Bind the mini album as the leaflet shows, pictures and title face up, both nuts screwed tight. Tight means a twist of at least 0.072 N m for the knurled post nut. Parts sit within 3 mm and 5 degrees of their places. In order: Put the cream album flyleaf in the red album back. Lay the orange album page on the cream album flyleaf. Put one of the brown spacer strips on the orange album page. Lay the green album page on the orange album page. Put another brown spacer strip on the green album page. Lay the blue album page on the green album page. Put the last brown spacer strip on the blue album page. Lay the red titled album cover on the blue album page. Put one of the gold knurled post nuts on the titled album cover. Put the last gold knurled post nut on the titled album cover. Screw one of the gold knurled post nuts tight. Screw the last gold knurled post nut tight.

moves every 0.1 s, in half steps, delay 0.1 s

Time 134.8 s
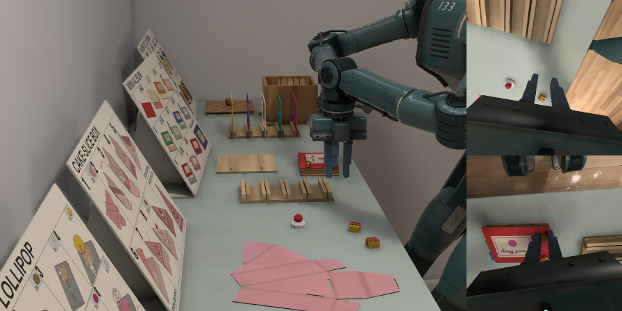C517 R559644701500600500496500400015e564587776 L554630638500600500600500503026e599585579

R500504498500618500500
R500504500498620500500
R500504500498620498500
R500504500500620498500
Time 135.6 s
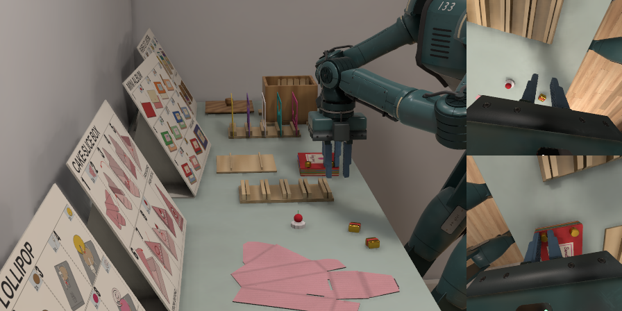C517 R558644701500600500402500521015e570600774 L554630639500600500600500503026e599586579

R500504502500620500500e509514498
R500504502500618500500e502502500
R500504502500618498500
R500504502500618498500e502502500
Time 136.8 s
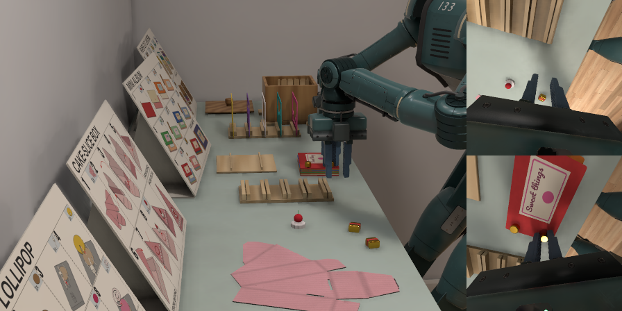C517 R558644701500600500589500545014e573604774 L554630638500600500600500503026e599585579

hold
hold
hold
hold
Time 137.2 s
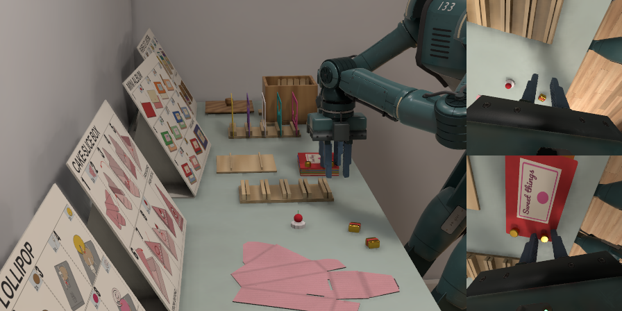C517 R558644702500600500591500541026e573606773 L554630639500600500600500503026e598585579

hold
R500484500
R500464500500494500540e479470504
R499440506491462502540e467436532
R494428517483428503540e475432552
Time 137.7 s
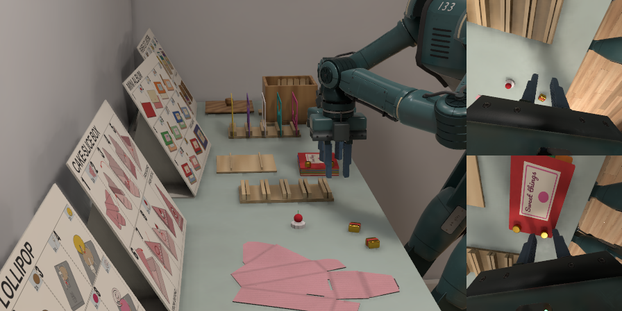C517 R558637702499600497586502551041e570599776 L554630638500600500600500503026e598586579

R492438527476412507540e500452569
R492458529471410512540
R493472533470412518540
R493478533469412522540e545494579
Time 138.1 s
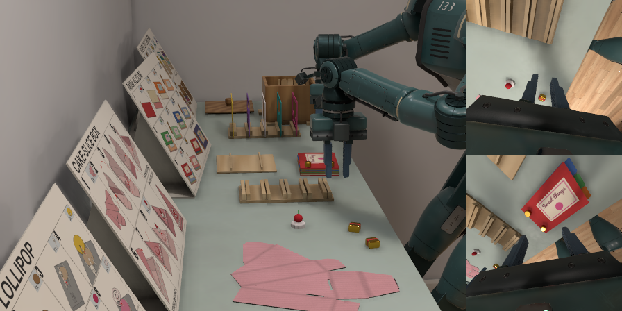C517 R557627708499597477537521590077e572591792 L554630639500600500600500503026e599585579

R491486533469412528533e553500577
R491494533470414535500
R491502533469418540500
R491510533470420543500
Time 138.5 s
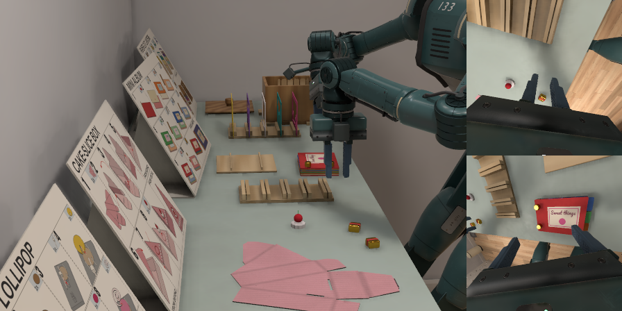C517 R555625715498589455471543586110e585591808 L554630638500600500600500503026e599586579

R493518535472424547500
R493524533471426551500
R493530531474432554500
R492532529476438554500
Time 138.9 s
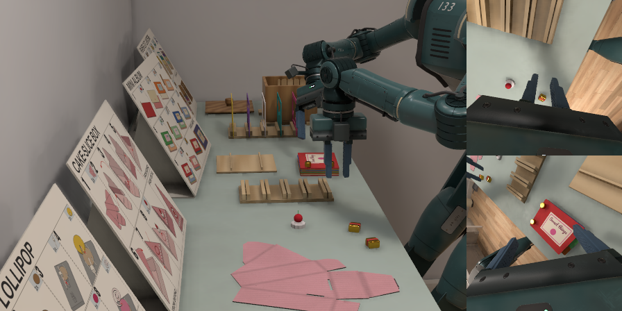C517 R554629721498578438424539552110e595590816 L554630639500600500600500503026e599586579

R495536525480440555500
R496538520486442558500
R498532512490456547500
R499518506497476526500
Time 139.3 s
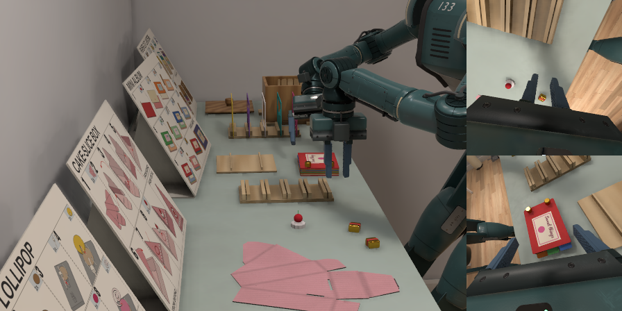C517 R552637726498568426400505507110e605592821 L554630639500600500600500503026e599586579

R500506502500490510500
hold
hold
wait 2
R500510500 L500502518500456502500
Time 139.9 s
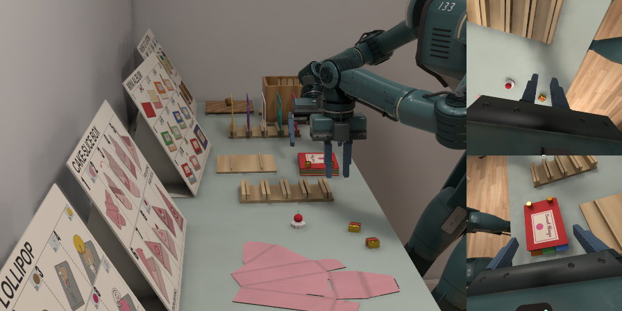C517 R552638726498567426400500503110e605592821 L554630639500600500600500503026e598586579

R500522498 L504504540500414502500
R500530498498500500500 L506506569500396502500
R502532500 L506506589500394502500
R502530500 L509508602500394500500
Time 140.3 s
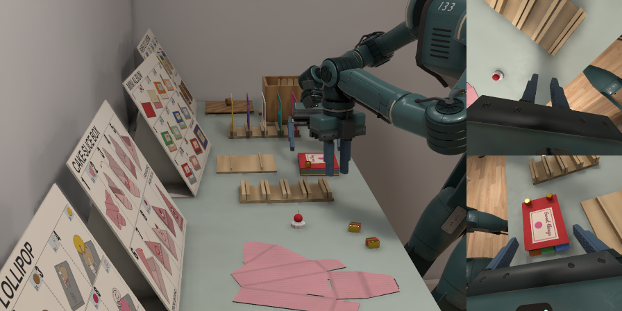C517 R552642726498567426400500503110e605594820 L554630646500600500586500551026e594590585

R500524500500502502478 L510508606500394500500
R500516500 L508508608500394502500e444516582
L508508606500396502500e436478570
L506506606500396502500e433456567
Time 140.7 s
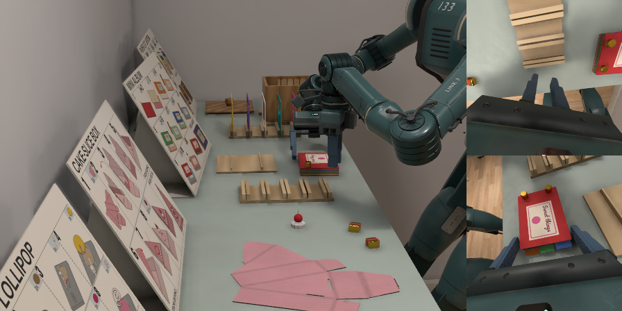C517 R553647726497567425400500503094e606596819 L556632672500600500517500599026e579596606

L508508606502394500500e437454577
L509508604502392502500e448466581
L508508596502394502500e466486585
L506516569502398502500e487510563
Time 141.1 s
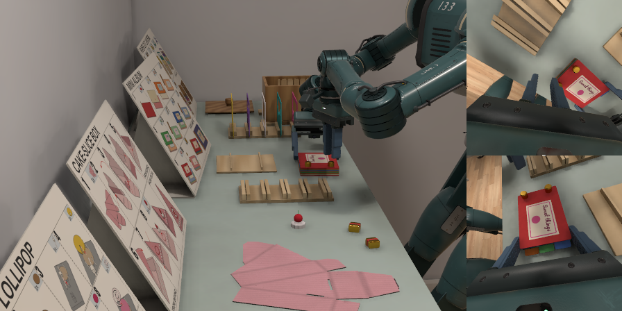C517 R553647726497567425400500503094e606596819 L558634694500600499443500582026e568590623

L503524535502406500500
L501522513502434500500
L499510504500468500500
L500502502500490500500
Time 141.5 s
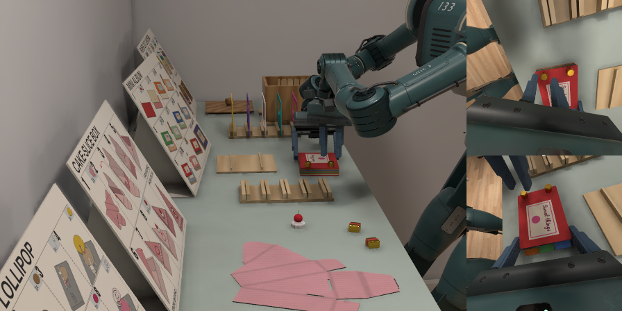C517 R553647726497567425400500503094e606596819 L559638701500600500408500538026e569594628

L500500500
hold
L500500498500500500500
L500500500
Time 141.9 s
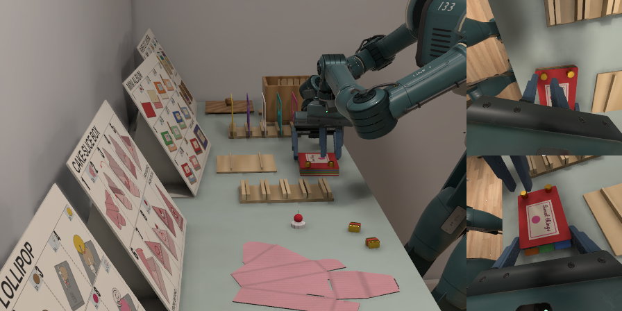C517 R553647726497567425400500503094e606596819 L559638701500600500407500536026e569594628

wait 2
L502510500
L502520498
L500524498
L500520498
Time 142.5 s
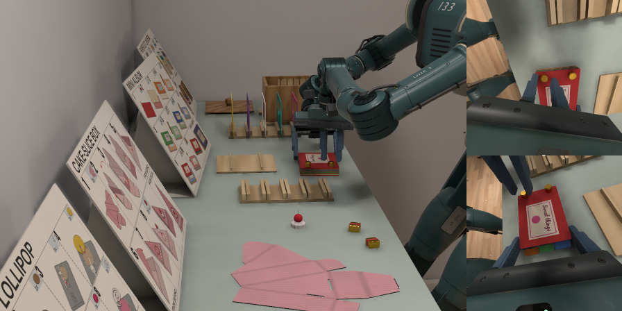C517 R553647726497567425400500503094e606596819 L559641701500600500407500536026e569595628

L502512500
hold
hold
L500500500500500500484
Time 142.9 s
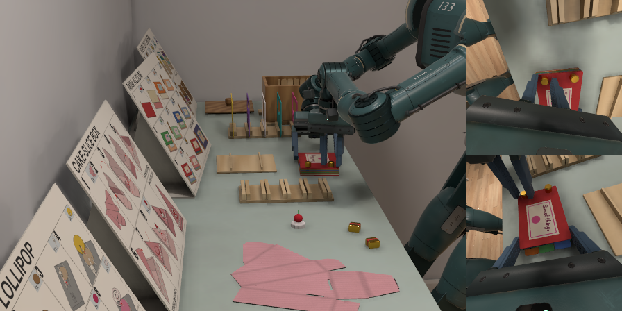C517 R553647726497567425400500503094e606596819 L559643701500600500407500536026e570596627

hold
hold
hold
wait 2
L500500500500546500500
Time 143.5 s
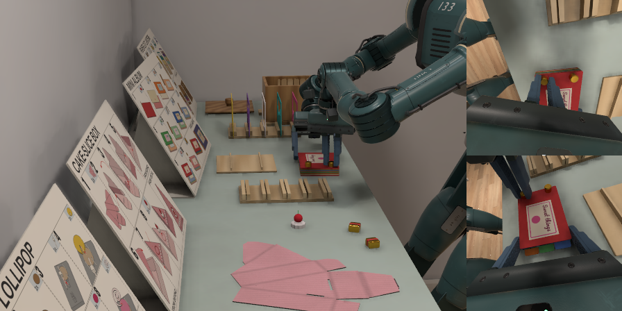C517 R553647726497567425400500503094e606596819 L559643701500600500407500536014e570596627

L498500500500594500500
L498500500500614498500
L498500500500614498500
L500500500500616500500
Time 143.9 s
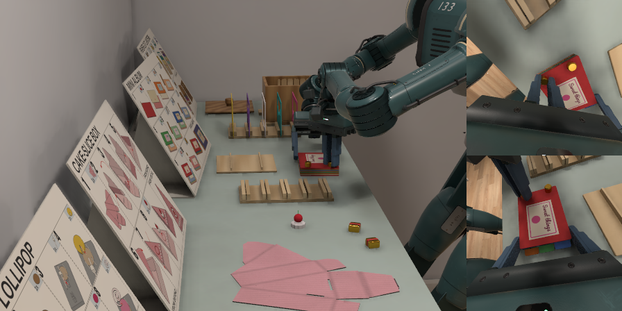C517 R553647726497567425400500504094e606596819 L559643701500600500447500585014e567590627

L500500500500616500500
L500500500498616500500
L500500500498616500500
L500500500498616498500
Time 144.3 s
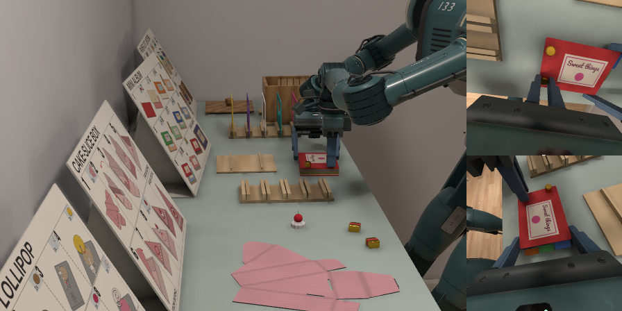C517 R553647726497567425400500503094e606596819 L559643701499600500530500596014e565585626

L500500500498616498500
L500500500498616500500
L500500500500616500500
L500500500500616498500
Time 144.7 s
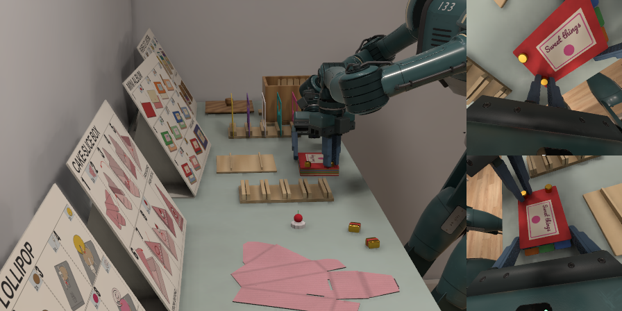C517 R553647726497567425400500503094e606596819 L559643701500600500591500541014e563580627

L498500500498616498500
L498500500498616500500
L500500500500616500500
L500500500500616500500
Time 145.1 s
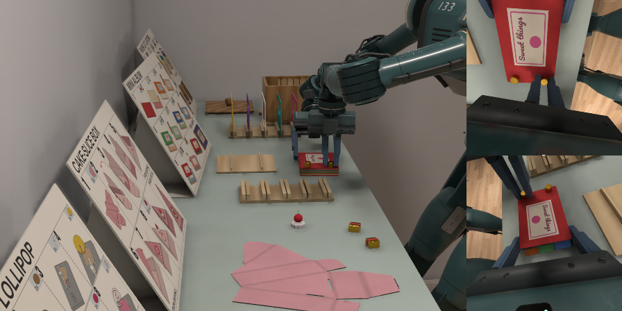C517 R552647726497567425400500504094e606596819 L559643701500600500591500458014e562575627

L500500500498616500500
L500500500498616500500
L500500500498614498500
L500500500498616498500
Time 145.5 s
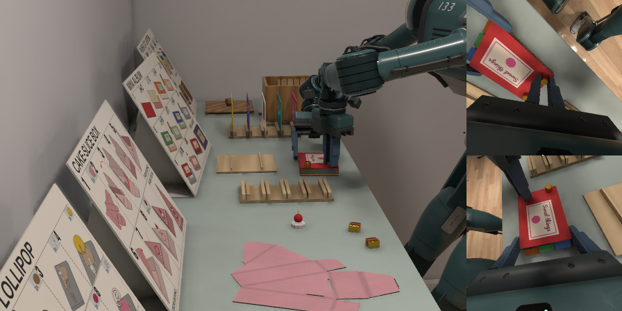C517 R553647726497567425400500504094e606596819 L559643701499600500528501404014e561572628

L500500500498616500500
L498500500498616500500
L498500500498616500500
L498500498498616500500
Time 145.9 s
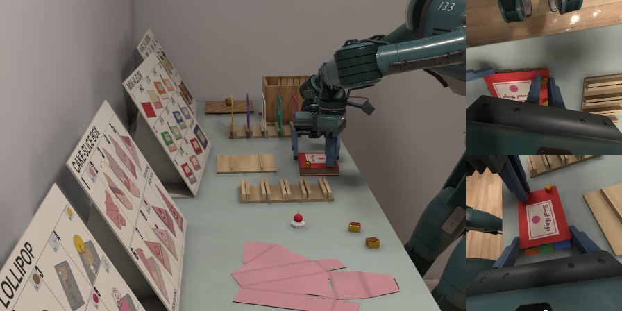C517 R552647726497567425400500504094e606596819 L559643701500600500446500416014e561569629

L500500498498608500500
L500500500498574500500
L500500500498536500512
L500500500500512500500
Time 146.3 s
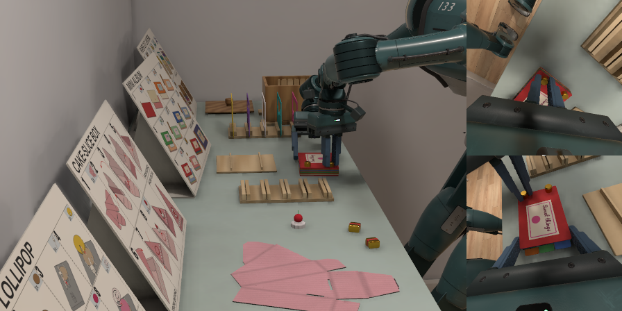C517 R553647726497567425400500504094e606596819 L559643701500600500406500465014e561567629

hold
L500500500
hold
hold
L500500500500450500500
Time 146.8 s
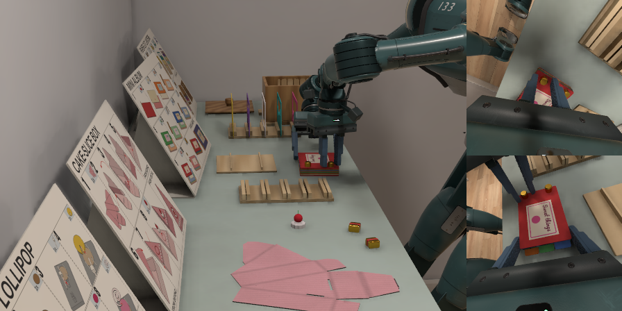C517 R553647726497567425400500503094e606596819 L559643701500600500405500468026e561567629

L500500500500400500500
L500500500500380500500
L500500500502380502500
L500500500502378502500
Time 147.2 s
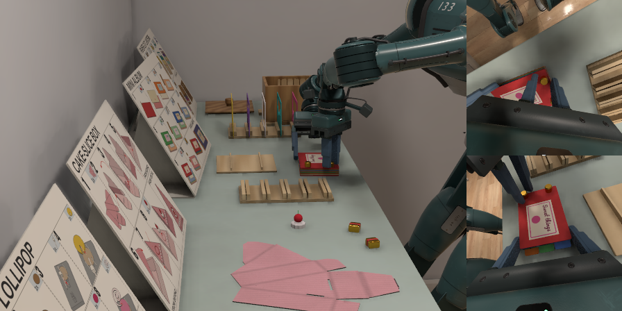C517 R553647726497567425400500503094e606596819 L559643701500600500447500415026e561569629

L502500500502378500500
L500500500500378500500
L500500500500378500500
L500502500502378502500
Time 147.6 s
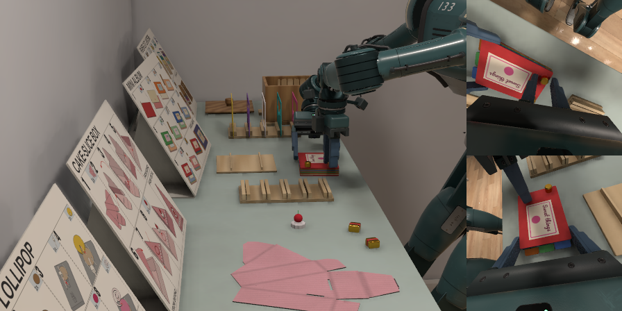C517 R553647726497567425400500503094e606596819 L559643701500600500544500410026e562573628

L500500500502378502500
L502500500500378500500
L500500500500378500500
L500502500502378502500e504514499
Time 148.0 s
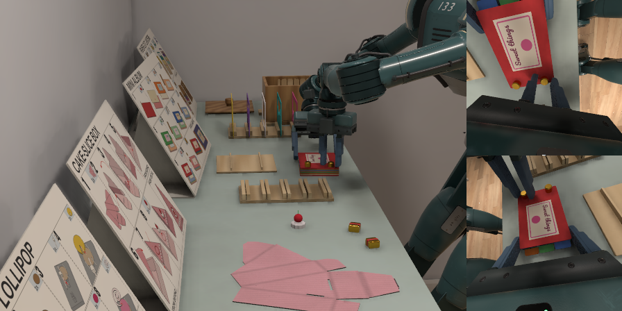C517 R553647726497567425400500503094e606596819 L559643701500600500598500478026e563578627

L500500500502378502500
L502500500502378500500
L500500500500378500500
L500500500500378502500
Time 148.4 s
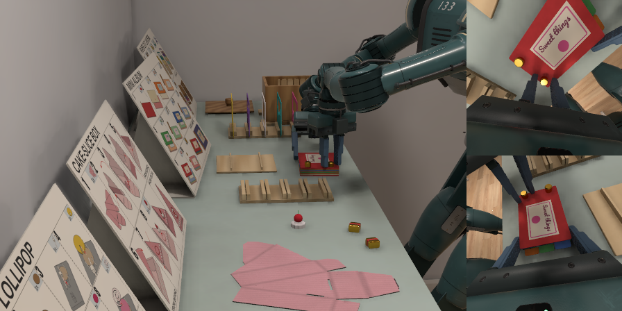C517 R553647726497567425400500503094e606596819 L559643701500600500578500563026e564582626

L500500500500378502500
L502502500500378502500
L500500500500378500500
L500500500502378500500
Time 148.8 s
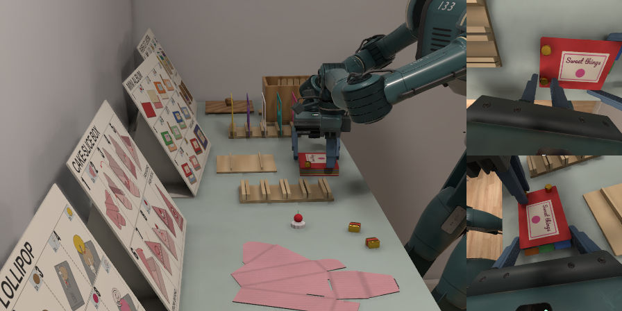C517 R553647726497567425400500503094e606596819 L559643701500600500499500600026e566587627

L500500500502378502500
L502500500500378502500
L502500500500384502500
L500502500500416500500
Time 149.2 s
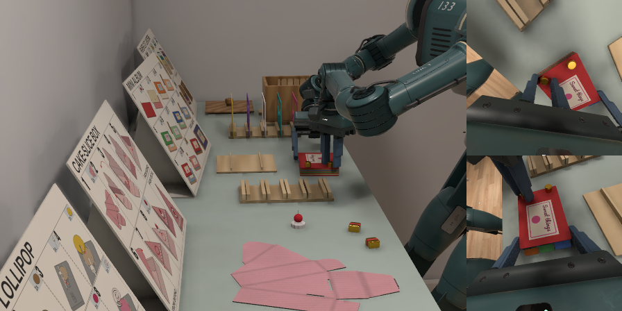C517 R553647726497567425400500503094e606596819 L559643701500600500422500563026e569594627

L500500500500452500483
L500500500500480500500
hold
L500500500500500500500
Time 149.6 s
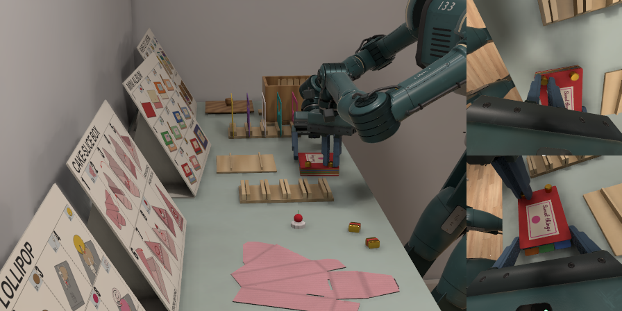C517 R553647726497567425400500503094e606596819 L559643701500600500410500544014e570596627

hold
hold
L500500500500550500500
L500500500500600500500
L500500500498622498500
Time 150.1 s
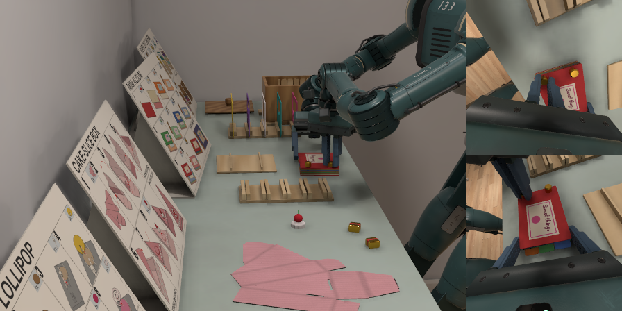C517 R553647726497567425400500503094e606596819 L559643701500600500431499572014e569593627

L500500500498622498500
L500500500498622498500
L500500500500620500500
L498500500500622500500
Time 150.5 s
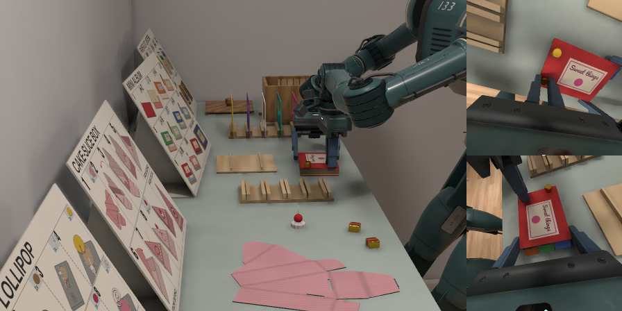C517 R553647726497567425400500504094e606596819 L559643701500600500513500599014e566587626

L498500500498622500500
L498500500498622500500
L500500500498622498500
L500500500498622498500
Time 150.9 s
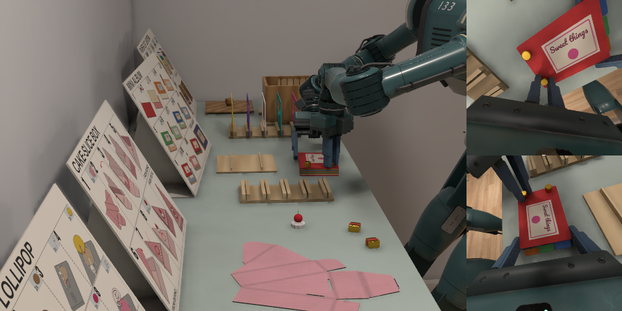C517 R553647726497567425400500504094e606596819 L559643701500600500586500551014e564581627

L500500500500622498500
L500500500500622500500
L500500500498622500500
L500500500498622500500
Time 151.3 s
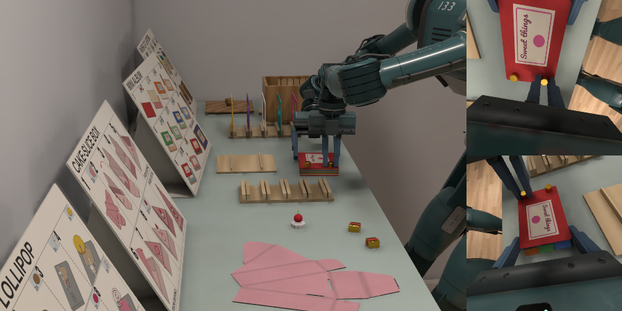C517 R553647726497567425400500504094e606596819 L559643701500600500594500465014e563576627

L500500500498622498500
L500500500498622498500
L500500500498622498500
L500500500498622500500
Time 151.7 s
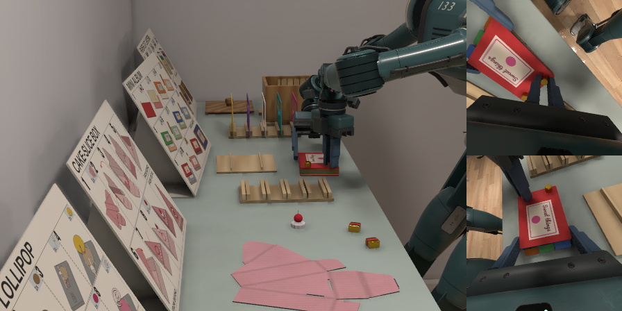C517 R553647726497567425400500504094e606596819 L559643701500600500541500409014e562573628

L498500500498622500500
L500500500498622498500
L498500500498622498500
L500500500498622500500
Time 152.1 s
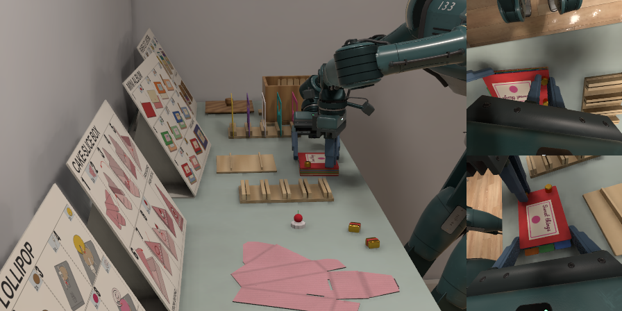C517 R553647726497567425400500504094e606596819 L559643701500600500445500417014e561569629

L500500500498616500500
L500500500498586500500
L498500500500548500512
L498500500500520500500
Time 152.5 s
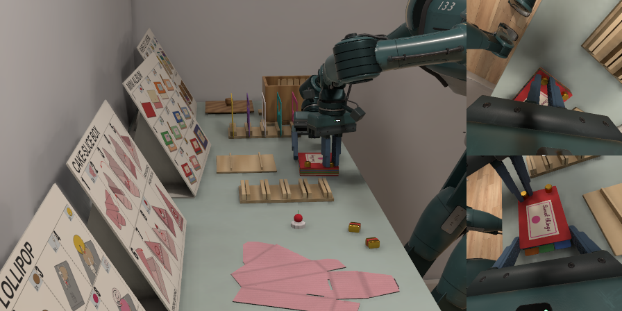C517 R553647726497567425400500504094e606596819 L559644701500600500406500465019e561567629

hold
hold
hold
hold
L502500500500450500500
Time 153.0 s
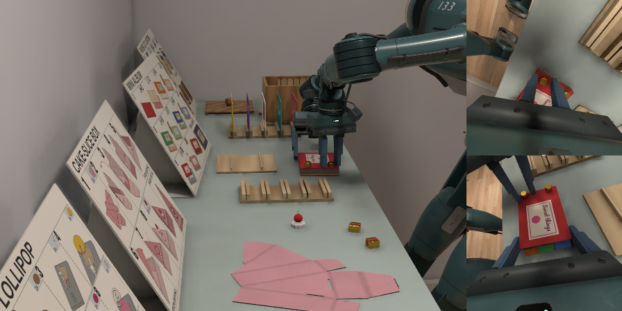C517 R553647726497567425400500503094e606596819 L559644701500600500405500468026e561567629

L502500500500400500500
L500500500502380502500
L498500500502378502500
L500500498502378500500
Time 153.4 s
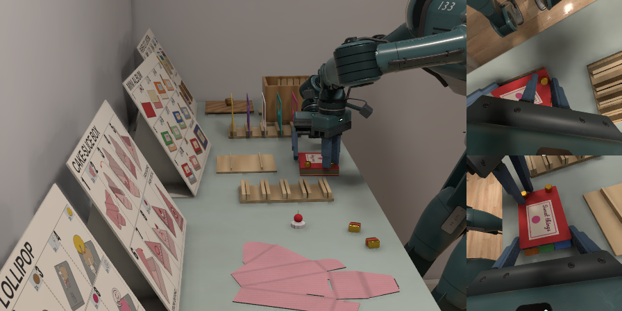C517 R553647726497567425400500503094e606596819 L559643701500600500457500410026e561570628

L500500500500378500500
L500500500500378500500
L502500500502378502500
L502502498502378502500e503512497
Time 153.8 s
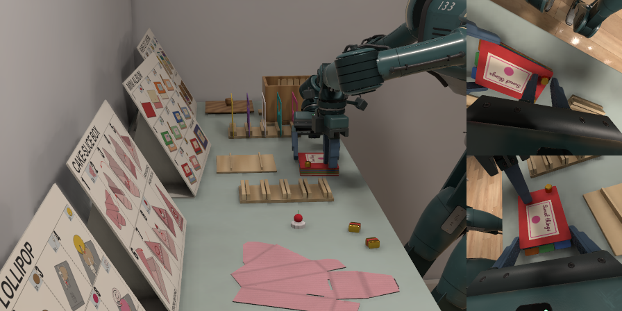C517 R553647726497567425400500503094e606596819 L559643701500600500534500406026e562572628

L500500500502378500500
L500500502502378500500
L500500500500378500500
L500500500500378502500
